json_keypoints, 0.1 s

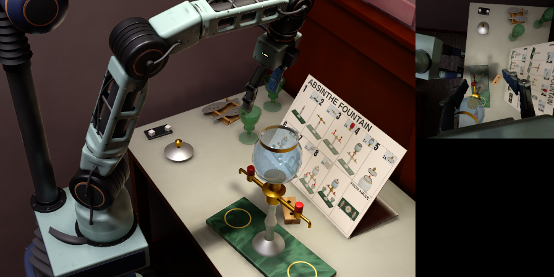R 450 30 387, -11 19 -98, 89 46 -1, 95. Base. Camera -152 -1002 1222, 32 71 -63, 91 -41 0
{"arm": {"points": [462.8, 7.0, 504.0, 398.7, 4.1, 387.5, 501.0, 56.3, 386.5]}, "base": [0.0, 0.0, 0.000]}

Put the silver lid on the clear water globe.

{"arm": {"points": [461.7, 51.1, 473.9, 413.2, 58.3, 357.4, 484.9, 93.4, 357.0]}}
